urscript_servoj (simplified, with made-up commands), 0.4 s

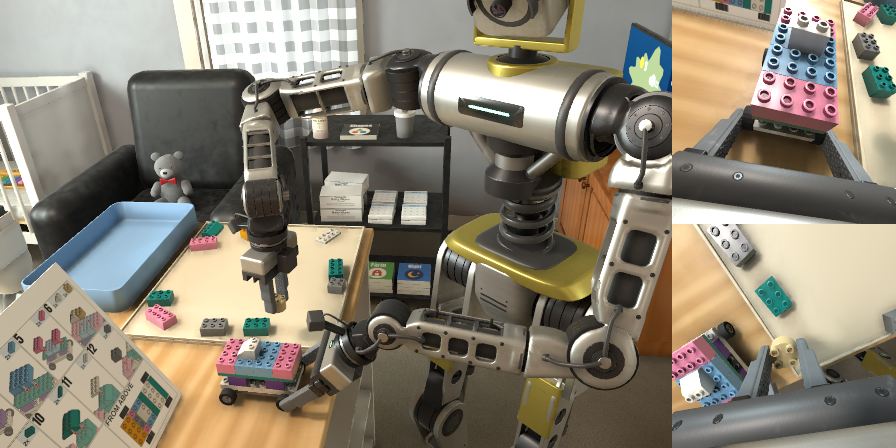R joints 74 57 -97 112 -106 75 124, 384 -235 95, 0 0 -100, -91 -41 0, 30. L joints 22 9 -60 88 13 -43 14, 438 -107 22, 51 -57 -64, -75 -66 0, 89. Torso joints 481. Base. Camera 787 502 686, -53 -71 -47, -78 62 -6
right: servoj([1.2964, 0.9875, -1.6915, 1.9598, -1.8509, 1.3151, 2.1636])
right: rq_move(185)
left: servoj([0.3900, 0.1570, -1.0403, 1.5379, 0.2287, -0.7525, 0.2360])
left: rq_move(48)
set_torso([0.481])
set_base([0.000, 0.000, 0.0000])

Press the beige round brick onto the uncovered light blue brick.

right: servoj([1.3976, 0.7094, -1.6547, 1.7393, -1.7371, 1.4024, 1.9825])
right: rq_move(208)
left: servoj([0.3918, 0.1554, -1.0412, 1.5303, 0.2321, -0.7515, 0.2343])
left: rq_move(93)
set_base([0.000, 0.000, -0.0002])
